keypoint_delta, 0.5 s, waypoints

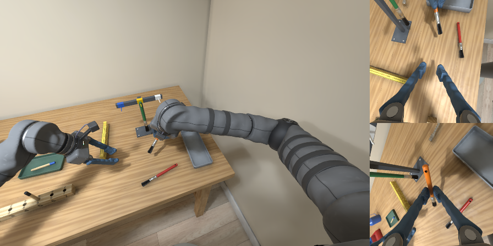R -110 507 431, -31 84 44, 86 44 -24, 10. L -286 525 337, 40 86 32, 41 14 -90, 30. Camera 1429, 0 71 70, 100 0 0

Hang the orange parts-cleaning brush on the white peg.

R517499509505452558491433582 L500500500
